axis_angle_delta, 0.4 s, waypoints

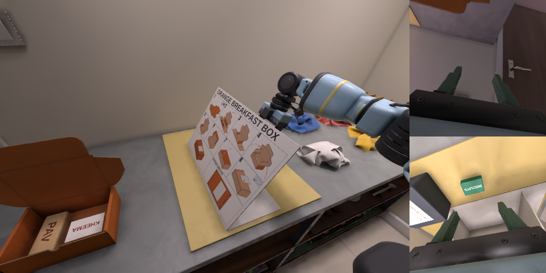R 609 -404 947, 2 34 -94, -100 5 0, 80. L 602 404 1245, 65 0 -76, 0 100 0, 64. Base. Head -19 35. Camera 207 -29 1301, 77 -27 -58, -33 -94 0

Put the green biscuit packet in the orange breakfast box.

right position: 0.4 -0.5 -7.3; rotation: 0.30 -0.28 0.91 0.3
left position: 0.0 0.0 0.0
base: 0.0 0.0 0.0
